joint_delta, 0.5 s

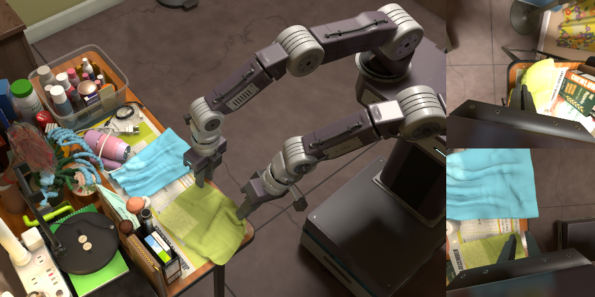R joints 15 73 49 2 54 -112, 577 -320 733, 7 0 -100, -99 -11 -7, 24. L joints -34 69 53 0 31 -69, 581 -160 772, 36 -24 -90, 90 -16 41, 3. Torso joints 579. Camera 1012 257 1905, -38 -43 -82, -76 65 0

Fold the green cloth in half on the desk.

R498524455500522502479 L500505491500505499503
